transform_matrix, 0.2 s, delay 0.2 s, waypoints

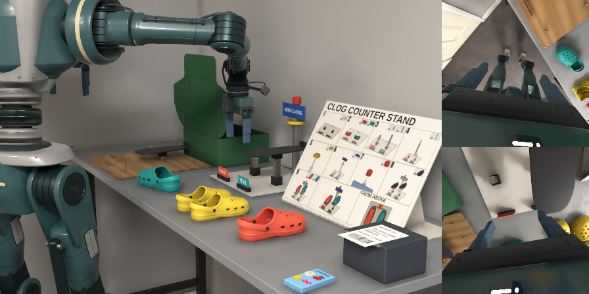R 401 -450 947, 1 0 -100, -64 -76 -1, 90. L 271 51 1078, 0 0 -100, 0 -100 0, 110. Base. Camera -1268 -1095 1294, 90 38 -21, 38 -92 -1
right matrix: 0.765 -0.644 0.012 0.401 -0.644 -0.765 0.003 -0.450 0.007 -0.010 -1.000 0.947; gripper: 0.090
left matrix: 1.000 0.002 0.001 0.271 0.002 -1.000 0.000 0.051 0.001 0.000 -1.000 1.078; gripper: 0.110
base: 0.000 0.000 0.000

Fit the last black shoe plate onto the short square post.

right matrix: 0.764 -0.645 0.005 0.463 -0.645 -0.764 0.005 -0.294 0.001 -0.007 -1.000 0.929
left matrix: 1.000 0.002 0.001 0.271 0.002 -1.000 0.000 0.051 0.001 0.000 -1.000 1.077
